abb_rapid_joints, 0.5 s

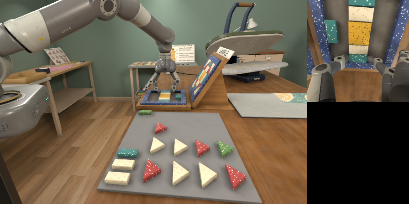R joints -10 59 29 61 -49 77 -139, 707 293 40, 0 0 -100, -91 42 0, 52, tips 0 -38 176, 30 118 163, 0 37 178, -30 115 165. Torso joints 791. Base. Camera 365 -609 340, 26 89 -36, 95 -30 -4
MoveAbsJ [-10.0,58.9,28.9,61.5,-49.1,77.5,-139.0], vmax, fine, tool0;
g_MoveTo 51.9;
Set_thumb [0.0,-38.4,176.1];
Set_index [30.3,118.1,162.8];
Set_middle [0.0,36.8,178.4];
Set_ring [-30.3,114.6,165.2];
Set_torso [791.3];
Set_base [0.0,0.0,0.0];

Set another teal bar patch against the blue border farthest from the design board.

MoveAbsJ [-10.1,59.1,28.8,61.4,-49.1,77.2,-138.9], vmax, fine, tool0;
g_MoveTo 50.5;
Set_index [30.3,117.8,162.6];
Set_ring [-30.3,115.7,164.0];
Set_base [0.1,0.0,0.0];
